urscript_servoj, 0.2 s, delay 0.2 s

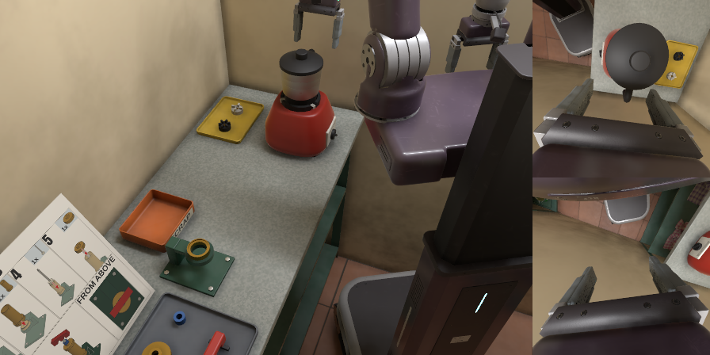R joints -29 -3 23 139 0 22 29, 245 -85 280, 0 0 -100, 0 100 0, 94. L joints 8 23 14 102 -7 48 -33, 418 262 297, -13 8 -99, 50 86 0, 94. Torso joints 823. Base. Camera -675 501 899, 71 -6 -71, -12 -99 -4
servoj([-0.5103, -0.0500, 0.3950, 2.4179, -0.0025, 0.3776, 0.5126]) # right
rq_move(0) # right
servoj([0.1444, 0.4008, 0.2392, 1.7803, -0.1261, 0.8424, -0.5814]) # left
rq_move(0) # left
set_torso([0.823])
set_base([0.000, 0.000, 0.0000])

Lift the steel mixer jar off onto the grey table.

servoj([-0.5107, -0.0490, 0.3948, 2.4170, -0.0037, 0.3790, 0.5141]) # right
servoj([0.1869, 0.4398, 0.2329, 1.7356, -0.1406, 0.8501, -0.6057]) # left
set_base([0.000, 0.000, -0.0006])
